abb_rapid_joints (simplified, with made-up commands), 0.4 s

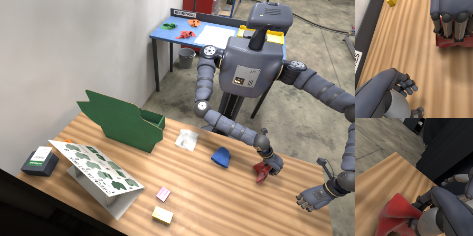R joints 70 -4 -85 70 79 -52 -16, 474 222 105, 0 2 -100, 6 100 2, 1, tips 16 39 123, 21 55 125, 4 55 124, -12 52 122, -28 53 109. L joints 90 52 -108 69 109 -61 -45, 586 382 115, -19 28 -94, -53 78 34, 35, tips 15 -22 124, 21 -72 126, 4 -72 126, -12 -72 121, -28 -74 109. Torso joints 721. Base. Camera 1003 -134 962, -62 -18 -76, -30 95 2
T_ROB_R: MoveAbsJ [69.9,-4.3,-85.4,70.2,79.3,-51.5,-16.2], v10, fine, tool0;
T_ROB_R: g_MoveTo 1.2;
T_ROB_R: Set_thumb [16.0,38.9,122.7];
T_ROB_R: Set_index [21.2,55.0,124.8];
T_ROB_R: Set_middle [4.3,55.1,124.2];
T_ROB_R: Set_ring [-12.3,51.5,122.0];
T_ROB_R: Set_little [-27.9,53.1,109.3];
T_ROB_L: MoveAbsJ [90.5,52.4,-107.8,68.6,109.3,-61.2,-45.3], v10, fine, tool0;
T_ROB_L: g_MoveTo 35.2;
T_ROB_L: Set_thumb [15.0,-21.9,124.2];
T_ROB_L: Set_index [21.0,-72.2,125.6];
T_ROB_L: Set_middle [3.9,-72.0,125.5];
T_ROB_L: Set_ring [-12.2,-72.2,121.5];
T_ROB_L: Set_little [-27.5,-74.5,109.4];
Set_torso [721.3];
Set_base [0.0,0.0,0.0];

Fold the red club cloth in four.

T_ROB_R: MoveAbsJ [72.2,-3.4,-84.3,73.1,78.1,-53.3,-11.3], v80, fine, tool0;
T_ROB_R: g_MoveTo 0.0;
T_ROB_R: Set_thumb [16.6,45.9,120.4];
T_ROB_R: Set_index [20.7,49.3,122.7];
T_ROB_R: Set_middle [4.7,54.2,124.1];
T_ROB_R: Set_ring [-12.2,50.5,122.0];
T_ROB_R: Set_little [-27.8,53.8,109.3];
T_ROB_L: g_MoveTo 36.0;
T_ROB_L: Set_thumb [15.0,-21.5,124.7];
T_ROB_L: Set_index [20.8,-72.0,125.9];
T_ROB_L: Set_middle [4.0,-72.1,125.5];
T_ROB_L: Set_ring [-12.1,-72.3,121.4];
T_ROB_L: Set_little [-27.1,-74.7,109.3];
